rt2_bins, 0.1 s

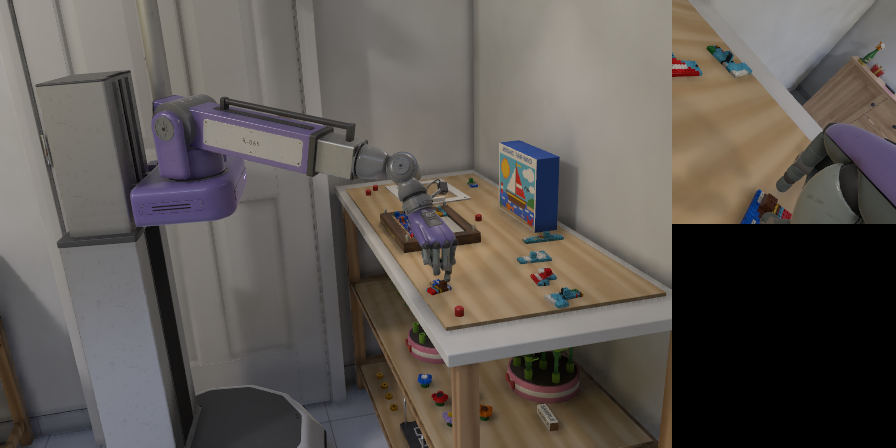R 596 -325 47, 0 0 -100, 40 -92 0, 8, tips 15 27 122, 15 65 123, 7 36 87, -9 31 79, -18 32 70. Base. Camera 384 -1516 582, 0 95 -33, 100 -3 -8

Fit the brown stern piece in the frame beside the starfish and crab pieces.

0 129 128 125 128 128 128 250 128 129 128 128 128 128 128 128 128 128 128 128 128 128 128 128 128 128
